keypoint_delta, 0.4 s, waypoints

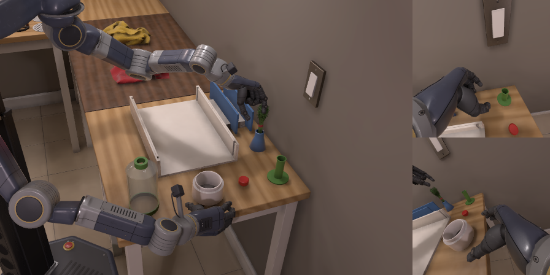R 42 875 832, -2 50 87, 100 0 2, 96, tips 15 -12 123, 21 106 124, 4 106 125, -13 107 122, -28 104 102. L 182 727 1090, 32 88 -35, -85 10 -52, 29, tips 15 -16 124, 15 -77 125, 6 -43 74, -10 -40 66, -22 -39 60. Base. Camera 939, 2 61 80, 100 -4 0

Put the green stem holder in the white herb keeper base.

R500499500500501499500501499i500500500 L560612440568467488535477510t500500500i500500500m501500500r500500499l500501500 B500500500
